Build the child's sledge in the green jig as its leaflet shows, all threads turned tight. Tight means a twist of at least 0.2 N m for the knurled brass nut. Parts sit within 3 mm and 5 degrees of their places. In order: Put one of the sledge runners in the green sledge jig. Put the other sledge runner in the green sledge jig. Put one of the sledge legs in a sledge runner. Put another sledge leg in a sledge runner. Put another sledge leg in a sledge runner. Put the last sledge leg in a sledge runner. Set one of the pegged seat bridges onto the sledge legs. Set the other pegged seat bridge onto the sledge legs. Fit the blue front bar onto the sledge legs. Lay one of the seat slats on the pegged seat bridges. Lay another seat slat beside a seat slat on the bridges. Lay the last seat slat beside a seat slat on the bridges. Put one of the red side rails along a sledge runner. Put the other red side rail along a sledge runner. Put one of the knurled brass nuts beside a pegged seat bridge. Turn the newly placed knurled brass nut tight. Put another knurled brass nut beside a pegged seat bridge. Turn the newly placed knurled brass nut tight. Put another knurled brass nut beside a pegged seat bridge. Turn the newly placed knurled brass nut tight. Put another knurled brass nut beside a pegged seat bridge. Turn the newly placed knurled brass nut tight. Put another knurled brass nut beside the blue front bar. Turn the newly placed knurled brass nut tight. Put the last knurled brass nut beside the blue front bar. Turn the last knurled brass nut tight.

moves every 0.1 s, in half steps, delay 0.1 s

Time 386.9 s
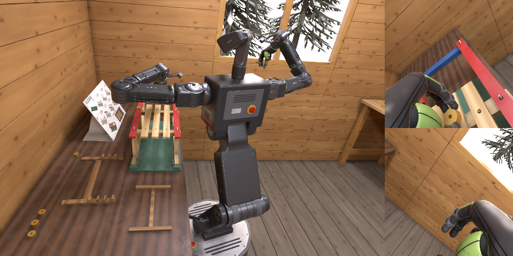C529 R624588640500600500480499598034t515522625i524571626m506572626r490540566l478539560e674597596 L469636586500600500509500400019t515471624i524440626m506436626r490457556l478458551e430595498

L575528525499530498500
L552542515501522497500
L526544506502512499500
L506536499
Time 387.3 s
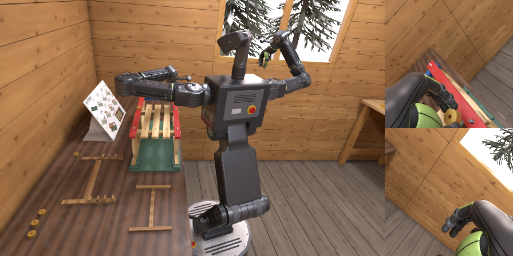C529 R624588640500600500480500598034t515522625i524571626m506572626r490540566l478539560e674598596 L485642592500600499486499401019t514471624i524440625m506436626r490457556l478458551e429594512

L498520496t500491498i499503499
Lt500493498m501505498
hold
hold
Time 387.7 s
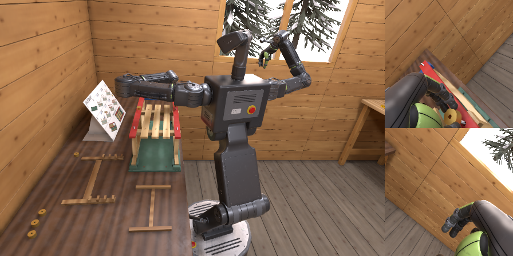C529 R624588640500600500480500598034t515522625i524571626m506572626r490540566l478539560e674598596 L486647592500600500484500401019t515471624i524439625m506435626r490457556l478458551e429596513

Li500502499
hold
L498498496
hold
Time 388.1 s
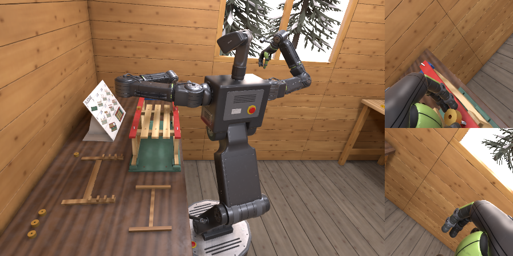C529 R624588640500600500480500598034t515522625i524571626m506572626r490540566l478539560e674598596 L486647592500600500484500401019t514472624i524440625m507436625r490457556l478458551e429596513

hold
L501498497
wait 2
L502504495500500504500
L503510494502500508500
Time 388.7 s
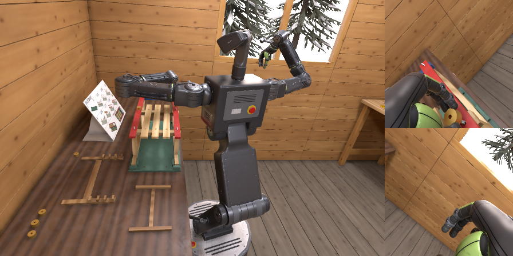C529 R624588640500600500480500598034t515522625i524571626m506572626r490540566l478539560e674598596 L486647592500600500485500401019t514472624i524439625m507435626r490457556l478458551e429596513

L503512494502500508500
L503510494502500508500
hold
hold
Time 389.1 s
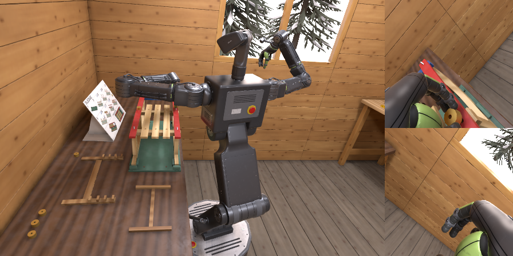C529 R624588640500600500480500598034t515522625i524571626m506572626r490540566l478539560e674598596 L487650591494600501485500401019t514472624i524439625m507435626r490457556l478458551e429597514

L498504496
L498508496
L499510498
L501508497
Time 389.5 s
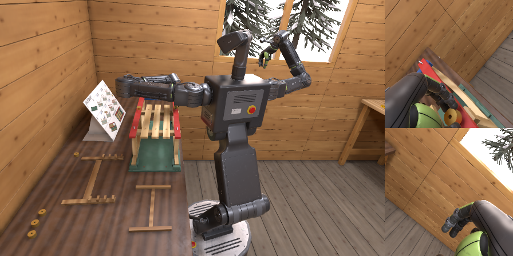C529 R624588640500600500480500598034t515522625i524571626m506572626r490540566l478539560e674598596 L487651591494600501484500401019t514472624i524439625m507435625r490457556l478458551e429597514

L501506497
Lt501492498i499502500
hold
hold
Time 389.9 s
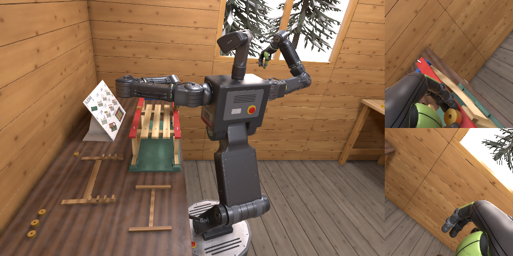C529 R624588640500600500480500598034t515522625i524571626m506572626r490540566l478539560e674598596 L487653591494600501484500401019t515472624i524439625m507435625r490457556l478458551e429598515

L499500498501500497500
L499504498503506496500i500503499m499506497e501496490
L498504496502532499500t501492498
L500498496499560503500
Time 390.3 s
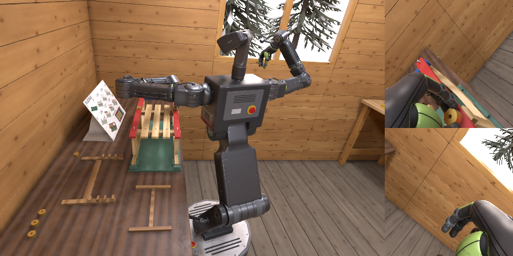C529 R624588640500600500480500598034t515522625i524571626m506572626r490540566l478539560e674598596 L487654591495600502483501401019t515471624i524439625m507435625r490457556l478458551e429598514

L500498496499572503500t500492498m500506498
L500498496501574502500t499491498i499503499e500490491
L498498496500574500500t499490497i499503499m500506498
L498498496500576500500t498489497i499504499m500507498
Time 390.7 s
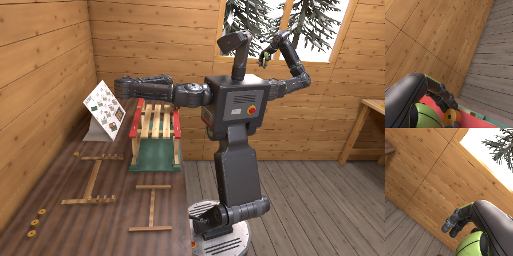C529 R624588640500600500480500598034t515522625i524571626m506572626r490540566l478539560e674598597 L487654591495600504439500420018t517471624i524440625m506436625r490457556l478458551e429597510

L498498496500582500500e502500538
L499498498500588500500
L499500498500598500500
L499500498500608500500e517504589
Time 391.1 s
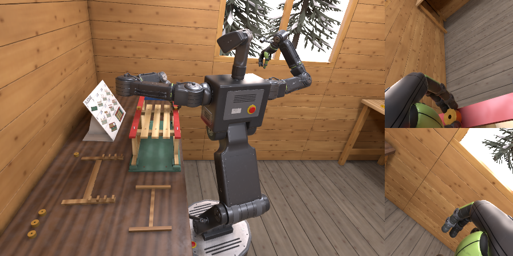C529 R624588640500600501480499598034t515522625i524571626m506572626r490540566l478539560e674597596 L486653591499600506405501468017t517470624i524440625m506437625r490457556l478458551e429596517

L500500500498616501500
L500500500498620501500
L502500499498620501500t496489497e541498605
L502500499499620503500
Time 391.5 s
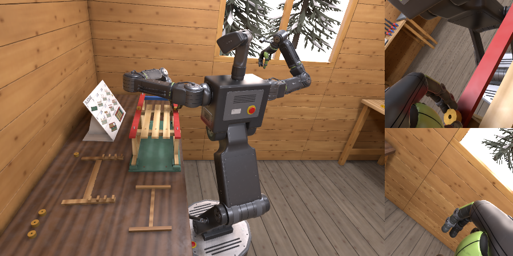C529 R624588640500600500480500598034t515522625i524571626m506572626r490540566l478539560e674598596 L485653591504600505412502547017t517471624i524440625m506437625r490457556l478458551e434598537

L503500501500620504500e552490590
Re502500499 L504500500499620503500e552472579
L504500500499620503500t497493498i500502499m500504498e553452567
L506500499500622504500t499498500i500501500m500501500e554438557
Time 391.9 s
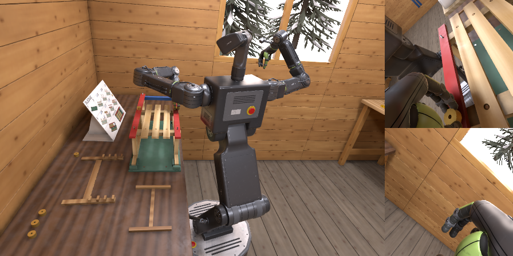C529 R624588640500600500480500598034t515522625i524571626m506572626r490540566l478539560e674598597 L485653591506600500479501598017t517471624i524440625m506437625r490457556l478458551e443594554

L506500499500608504500t500501500i500499500m500498500e545452541
L505500497499562503500t499504500i500497500m500496500
L501500497499522503500t499505500i499496500m500495500
Lm500496500
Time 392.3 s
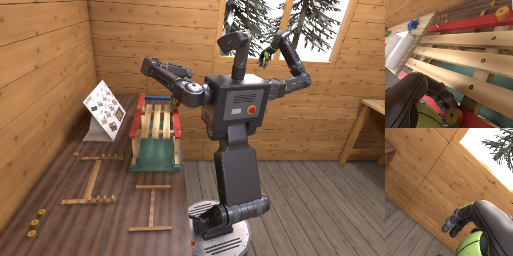C529 R624588640500600500480500598034t515522625i524571626m506572626r490540566l478539560e674598596 L486653591504600496547501588022t518473624i524436626m506435625r490457556l478458551e451585562

Lt500501500
hold
Lt500499500i500497500m500499500r500500501l500500501
Lt499500500r500500503
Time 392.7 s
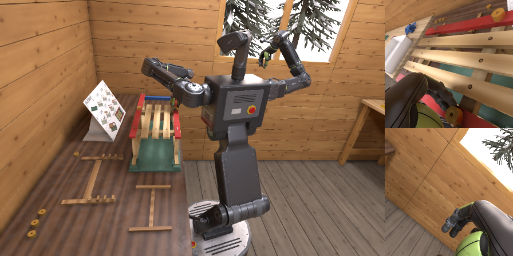C529 R624588640500600500480500598034t515522625i524571626m506572626r490540566l478539560e674598596 L486654591503600496549502587028t517476624i523434626m506431625r490457556l478458551e451585563

L497498495t498500500i500497500r500501503l501502505
Lr500502507l500501503
Ll501503504
Lr500500504l501502503
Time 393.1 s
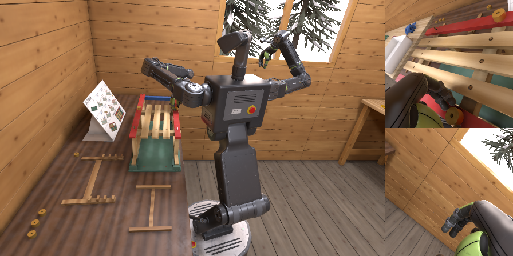C529 R624588640500600500480500598034t515522625i524571626m506572626r490540566l478539560e674598596 L485654591503600496549502587030t515476624i523431626m506431625r490459562l478460555e451585562

L499498498500498500500r500500502l501501503
L499498498500464500500r500500502
L497496499502418499500e481510483
L496496500502390499500l500500501
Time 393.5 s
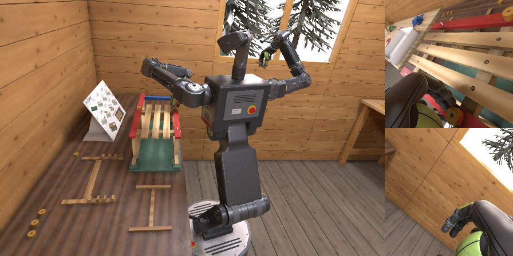C529 R624588640500600500480500598034t515522625i524571626m506572626r490540566l478539560e674598596 L486653591503600497532502595030t515476624i523431626m506431625r490460565l479461558e451586562

L495498498501382502500e462510455
L497500495500382500500e458506443
L499498494500382500500
L499496494500382500500e453502418
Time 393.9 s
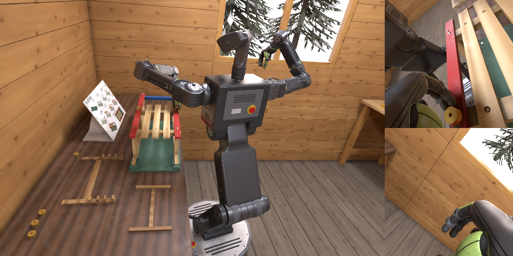C529 R624588640500600500480500598034t515522625i524571626m506572626r490540566l478539560e674597596 L485654592503600500449501586030t515476624i523431626m506431625r490460566l479462559e443587553

L499496494500382500500
L500498496500382500500e460498401
L500498496502382499500
L500498496502388499500e476496402
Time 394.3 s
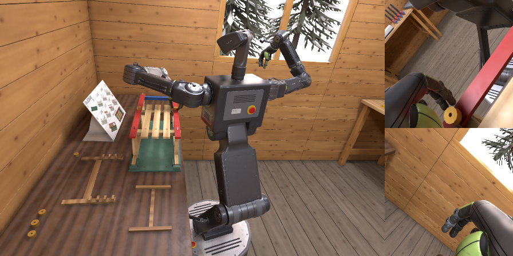C529 R624588640500600500480500598034t515522625i524571626m506572626r490540566l478539560e674598596 L485653591500600501401500516030t515476624i523431626m506431625r490460566l479462559e434588534

L501498497502396499500
L504496498502404499500
L504496498501418497500e497484449
L503498496501428497500e500496466
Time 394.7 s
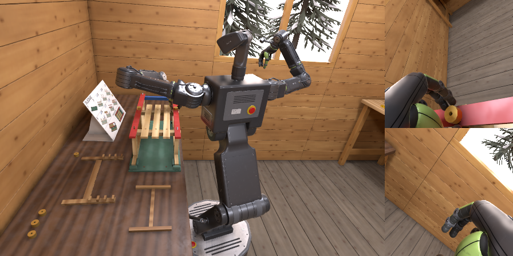C529 R624588640500600500480500598034t515522625i524571626m506572626r490540566l478539560e674598596 L485653591499600501417500445030t515476624i523431626m506431625r490460566l479462559e430587517

L503498496499434498500t500497500i500504500m500503500e495514471
L503500496499432498500t500496500i500506500m500504500e495530482
L501498497499430498500t500496500m500504500e496534493
L499498498499430498500t500496500i500506499m500499500e499532507
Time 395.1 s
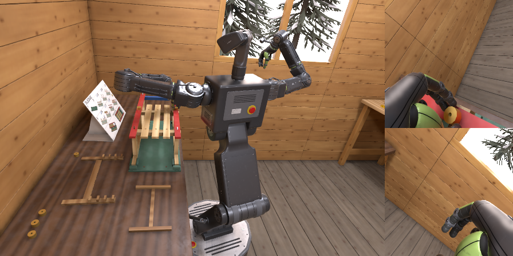C529 R624588640500600500480500598034t515522625i524571626m506572626r490540566l478539560e674598596 L486654591500600500453500412024t515473624i523434626m506433625r490460566l479462559e429589510

Re500502500 L500498500500442500500t500497500i500501499m500499500e495528512
L500496500502468499500t500497500
Lt500501500i500501500
Lt500496499i500503500m500502499r500500499l500499500
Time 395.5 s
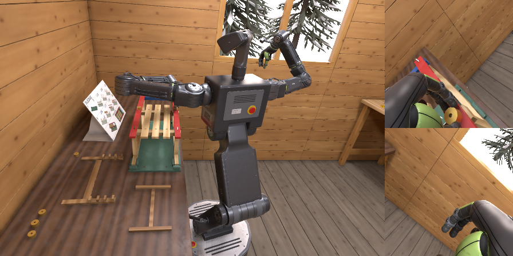C529 R624588640500600500480500598034t515522625i524571626m506572626r490540566l478539560e674597596 L486653591500600500485500401022t515471624i524436625m506432625r490460566l479462559e429594512

Li500504499m500503499r500500497l501499498
L498500496499514503500t500495499
L496500497499542503500r500500497l501500497e499492485
L496500497498564501500t500494499i499504500m500502500r500500497
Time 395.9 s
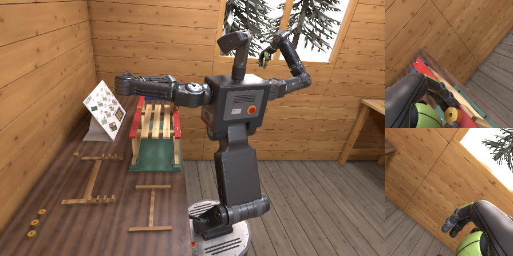C529 R624588640500600500480500598034t515522625i524571626m506572626r490540566l478539560e674597596 L486654591499600500477499403020t516470624i524437625m506434625r490459563l479461557e429594512

L496498500500574500500t499493498i499505499m500503499l500500498
L497498499502574499500t499492498i499506499r500500497l500500498
L497498499502574499500t499491497i499507498m500504499l500499498
L497498499500578500500t499489497r500499497l500499498e500522534
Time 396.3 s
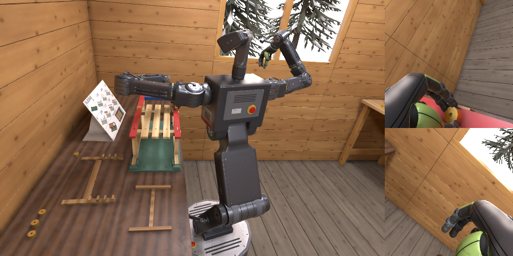C529 R624588640500600500480500598034t515522625i524571626m506572626r490540566l478539560e674597596 L486653591499600500431500427019t517469624i524437626m506434625r490460560l479461555e429593511

L497500499500592500500i498507498l500499498e504536557
L498500501500604500500m500505498r500499498l500499498
L498498501500614500500t499490497r500499498
L498498501498620501500
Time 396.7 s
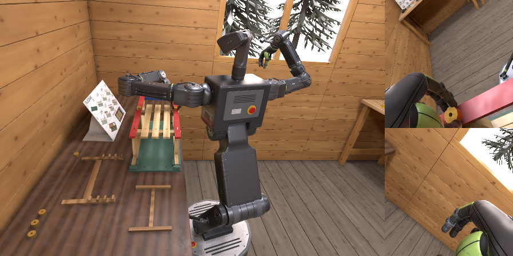C529 R624588640500600500480500598034t515522625i524571626m506572626r490540566l478539560e674597596 L485653591499600500401499488018t517469624i524437626m506434625r490459557l478459552e430598522

L500500500498620501500e536502608
L502500499500620500500t498490497i499508498r499499499l500499499e542490602
L502498499500620500500e546482593
L502498499499620503500
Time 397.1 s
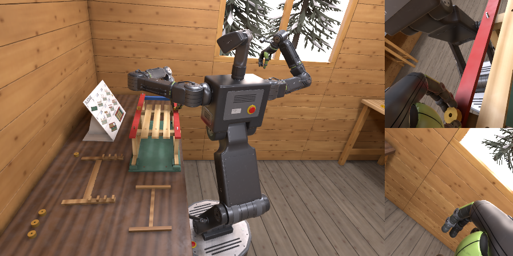C529 R624588640500600500480500598034t515522625i524571626m506572626r490540566l478539560e674597596 L485653591500600501427500569018t516469624i524437626m506435624r490458556l478458551e436599543

L503498501499618503500e549470573
L504498500499620503500t499492497i499505498m500503499e553436564
L504498498501622502500t500497499i500502499m500501499e554424553
L501498497501616502500t500501500i500499500m500499500e542444534
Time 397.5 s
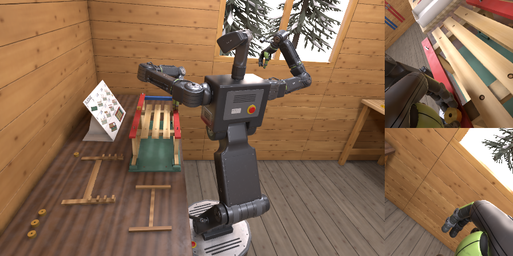C529 R624588640500600500480500598034t515522625i524571626m506572626r490540566l478539560e674597596 L485653592500600501506499600018t515469624i524437625m506435624r490457556l478458551e446591558

L501498497498576501500t500503500i500497500m500497500
L498498496498530501500t499504500i500496500m500495500
Lm500496500
Lt500503500i500497500m500500501r500500501l500500501
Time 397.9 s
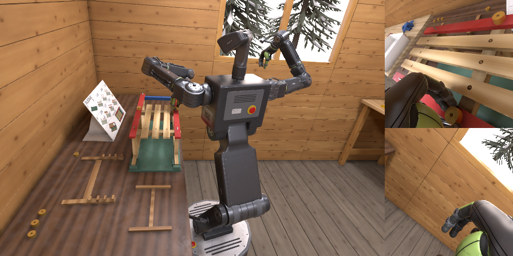C529 R624588640500600500480500598034t515522625i524571626m506572626r490540566l478539560e674597596 L485653592500600500549500587026t516473624i524434625m506431624r490457556l478458551e451584562

L501498497500494500500t500502500i500497500r500501502l500501501
L501498497500456500500m500501500r500502506l500502503
L499498498500412500500r500501504l501502506e481512483
L496500497502388499500t500501500m500499500l501501503
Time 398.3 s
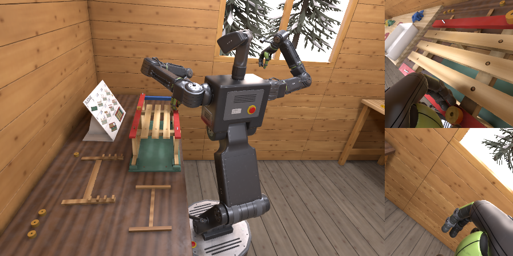C529 R624588640500600500480500598034t515522625i524571626m506572626r490540566l478539560e674597596 L486653592500600500528500596029t516475624i524430625m506431625r490459560l478459553e451585562

L495500496501382497500r500500502e463510457
L495498496501382497500l500500502
L497496495502382499500r500500502e454506432
L499498494499382498500r500500502
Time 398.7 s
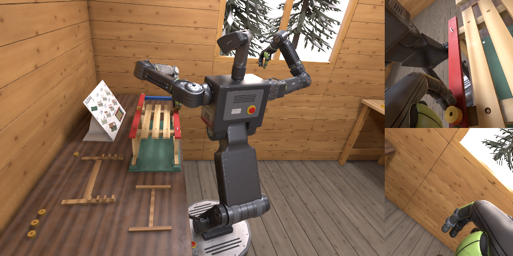C529 R624588640500600500480500598034t515522625i524571626m506572626r490540566l478539560e674598596 L485653592499600500445500583030t515476624i524430625m506430625r490459562l478460557e443587553

L500498496501384497500r500500502l501500502e456502410
L498500496502384499500r500500502
L498498496502384499500r500500502e466494396
L500498496502388499500l500501501
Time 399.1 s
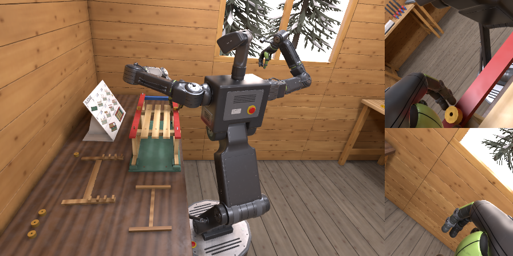C529 R624588640500600500480500598034t515522625i524571626m506572626r490540566l478539560e674598596 L485654591499600499401499512030t515476624i524430625m506430625r490459565l479460559e434588535

L502498495504398498500r500501501
L503498496504408498500e492490431
L503496496502422499500
L501496497500432500500
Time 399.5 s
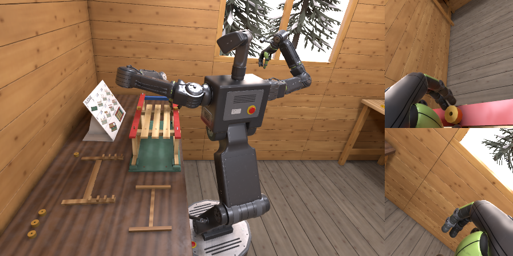C529 R624588640500600500480500598034t515522625i524571626m506572626r490540566l478539560e674598596 L485654591500600500418500443030t515476624i524430625m506430625r490460566l478461560e430586517

L503498496500434500500t500497500i500505500m500504500e497502474
L503500496502434499500t500491500e496518480
L501500497501434497500t500497500i500505500m500505500e494530489
L499498498502432499500t499497500i500505500m500505500e494536501
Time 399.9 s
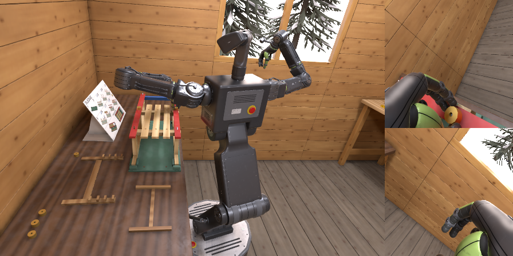C529 R624588640500600500480500598034t515522625i524571626m506572626r490540566l478539560e674597596 L486654591500600500454499411022t515471624i524434625m506434625r490460566l478461560e430586511

L500496500502444499500i499501500m500502500e497530511
L500498500502470499500t500494499i499503499m500503498r500500498l501499498
L499498498t501490497i499504498m500505497r500500497
Lt502488497i499505499l501499497
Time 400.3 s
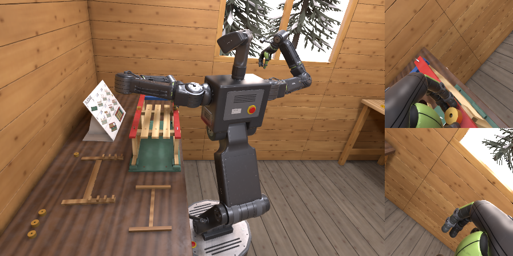C529 R624588640500600500480500598034t515522625i524571626m506572626r490540566l478539560e674597596 L486654591500600500484500401020t514471624i524436625m506434625r490460565l479461559e429592512

Lt501492498m500504499r500500497
L499498498500512500500r500500497l501500498
L498498496498540501500l500500498
L498498496498562501500r500500497l500500498e500494488
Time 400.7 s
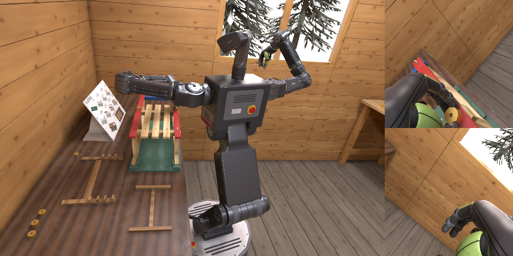C529 R624588640500600500480500598034t515522625i524571626m506572626r490540566l478539560e674597596 L486654591500600500477500403019t515470624i523436626m507435625r490460562l479460556e429592512

L496498497500570500500
L496498497503572501500t500491497i500506498m499505498r500499497l500499498
L497498499503574501500t499490497m499506498l500499498e500516521
L499498498500574500500t499489497i499507498r500499498l500499498e500530534
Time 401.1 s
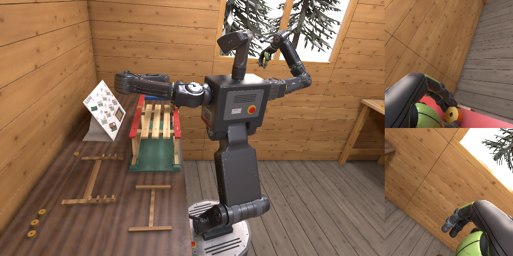C529 R624588640500600500480500598034t515522625i524571626m506572626r490540566l478539560e674597596 L485654591499600500433500426019t516469624i524436626m506435625r490460559l478460553e429591511

L497498499498586501500m500506498r500499498l500499498e501536547
L497498499498602501500t498490497
L499498498500614500500r500499499
L499498498500618500500
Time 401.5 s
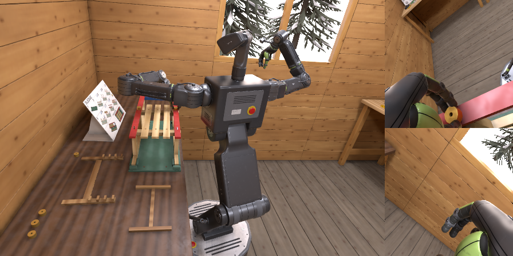C529 R624588640500600500480500598034t515522625i524571626m506572626r490540566l478539560e674598597 L485654591499600500401499484019t516469624i524436626m506435625r490459556l478458551e430597521

L499498498498620501500
L500498500498620501500r499499499e540492603
L502498499498620501500
L501498497499620503500e546488584
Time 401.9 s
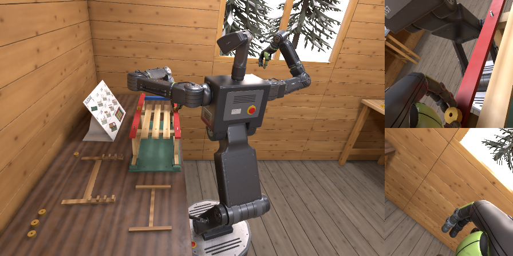C529 R624588640500600500480500598034t515522625i524571626m506572626r490540566l478539560e674598597 L485654592501600500424500565019t515469624i524436625m506435625r490458556l478458551e436599542

Re502500499 L502498499501620502500e550468575
L502498499501620502500i499505498m500505498e551440564
L502498499499620503500t499496499i500502499m500502499e552432554
L502496499500618504500t500501500i500499500m500499500e544442540
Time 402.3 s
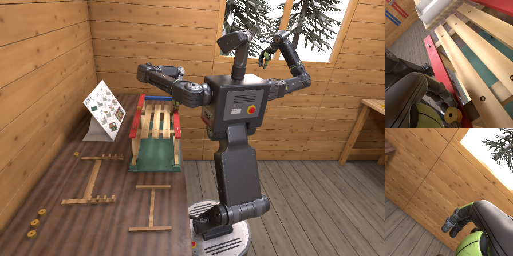C529 R624588640500600500480500598034t515522625i524571626m506572626r490540566l478539560e674598596 L485654592501600501502499600019t515470624i523437625m506435625r489458556l478458551e445592557

L501496497499584503500t500503500i500498500m500497500
L498498496499540503500t500505500i500496500m500496500e512486509
L498498496500510500500
L499498498t500502500i500496500r500500501
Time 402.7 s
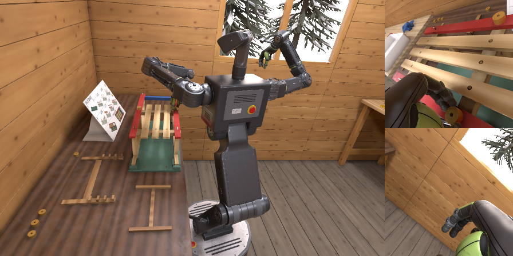C529 R624588640500600500480500598034t515522625i524571626m506572626r490540566l478539560e674597596 L485653592500600500549500587026t515473624i524433625m506431625r489458556l478458551e451584562

L499498498500498500500t500501500r501503503l500500503
L499500498500464500500r500502506l501502505
L498500496500418500500t500501500r500501504l501503504e486510487
L495500496500390500500t500501501r500500503l501502504
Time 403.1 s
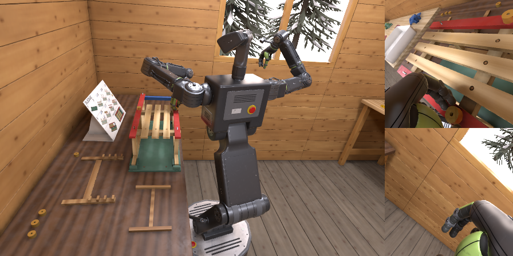C529 R624588640500600500480500598034t515522625i524571626m506572626r490540566l478539560e674597596 L486653592500600500532500595030t515475624i524430625m506430625r490460560l478460555e451584562

L495498496502382499500r500499504l500500503e464510458
L497498495501382497500
L497498495501384497500r500499503l500500502e456504435
L498498496499384498500r500500502
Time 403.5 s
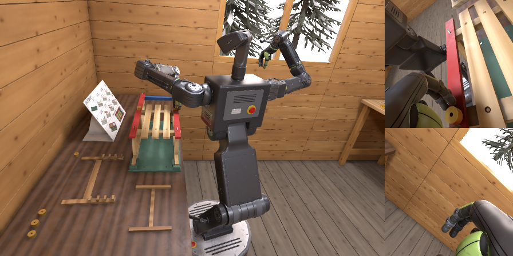C529 R624588640500600500480500598034t515522625i524571626m506572626r490540566l478539560e674597596 L485654592500600500449500586031t515476625i524430625m506430625r490459564l478460558e444587554

L500498496502382499500
L500498496502382499500r500501501e456500399
L498498496502382499500
L498498496502388499500e473492401
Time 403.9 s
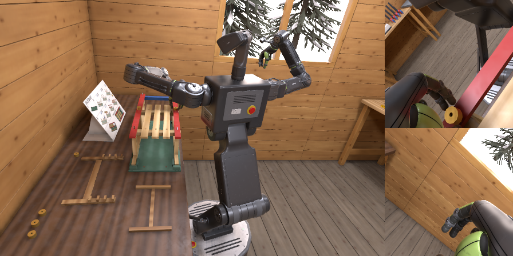C529 R624588640500600500480500598034t515522625i524571626m506572626r490540566l478539560e674598596 L485654591499600499401499517031t515476625i524430625m506430625r490460566l478461559e434587536

L500498496504394498500
L503496496504406498500
L503498496502420499500
L503498496502432499500
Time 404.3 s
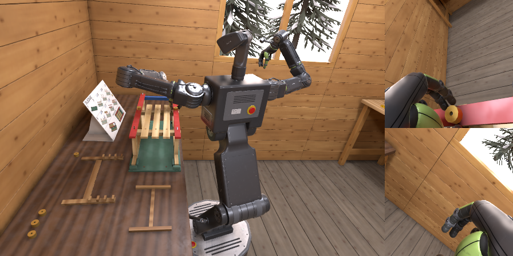C529 R624588640500600500480500598034t515522625i524571626m506572626r490540566l478539560e674598596 L485654591500600500416500445031t515476625i524430625m506430625r490460566l478461559e430586517

L503498496502434499500t500496500i500502500m500502500e498506471
L503498496499434498500t500494500i500505500m500505500e495524478
L501498497499432498500t500494500e493536488
L499498498500430500500t500495500i500505500m500505500e494538501
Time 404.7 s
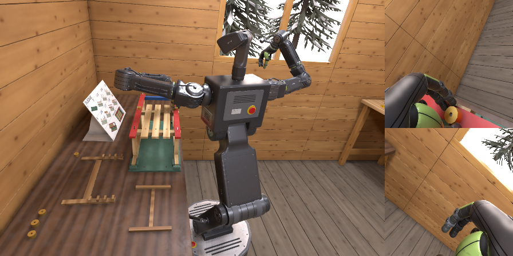C529 R624588640500600500480500598034t515522625i524571626m506572626r490540566l478539560e674598596 L486654591500600499452499412024t515472625i524433625m506433625r490460566l478461559e430587511

Re500500500 L500496500502440499500i500505500m501500500
L500498500502466499500t500496499i500501500m500502499
Lt501491497i499502499m500504498r500500498l501500499
L499498498501498502500t501489497i499502499m500505498r500500497l501500497
